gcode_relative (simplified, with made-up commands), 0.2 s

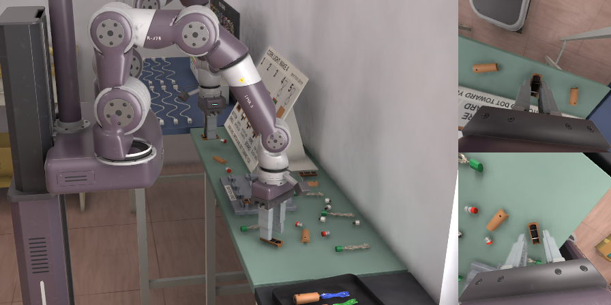R 370 -250 34, 0 0 -100, -77 -64 0, 33. L 331 373 48, 0 0 -100, -15 99 0, 19. Base. Camera 34 -1517 722, 17 92 -36, 98 -18 0

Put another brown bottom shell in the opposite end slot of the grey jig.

T2 G91 G1 X4.0 Y-26.7 Z6.4 A-0.2 B0.3 C-18.9 S16.8
